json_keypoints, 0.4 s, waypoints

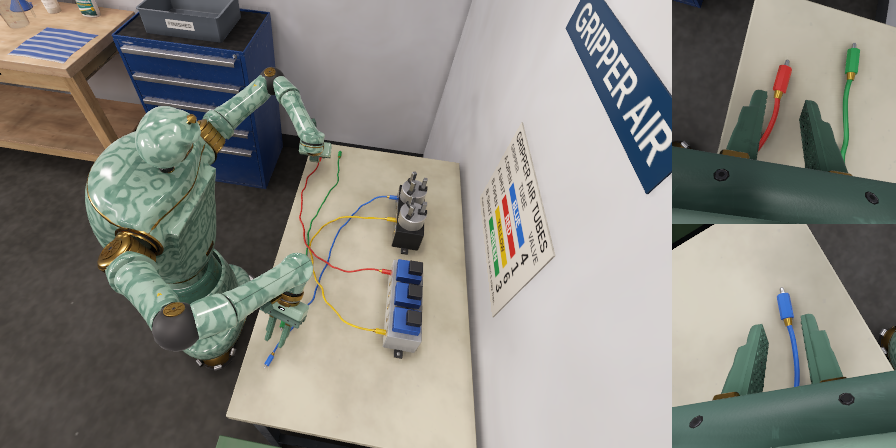R 510 -315 70, -16 -59 -79, -96 27 0, 30. L 466 409 65, -2 60 -80, 100 4 0, 30. Base. Camera 685 -612 1004, -8 60 -80, 98 19 5
{"right": {"points": [528.9, -243.8, 165.0, 533.5, -321.2, 70.1, 485.8, -308.0, 69.9]}, "left": {"points": [468.4, 337.7, 161.1, 490.6, 410.3, 64.9, 441.1, 408.1, 64.6]}, "base": [0.0, 0.0, 0.000]}

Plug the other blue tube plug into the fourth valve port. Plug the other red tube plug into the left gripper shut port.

{"right": {"points": [519.7, -276.5, 111.2, 524.4, -353.7, 16.1, 476.6, -340.8, 16.2]}, "left": {"points": [460.9, 371.9, 113.4, 488.1, 443.8, 18.0, 438.6, 445.5, 18.1]}, "base": [0.2, 0.0, 0.000]}
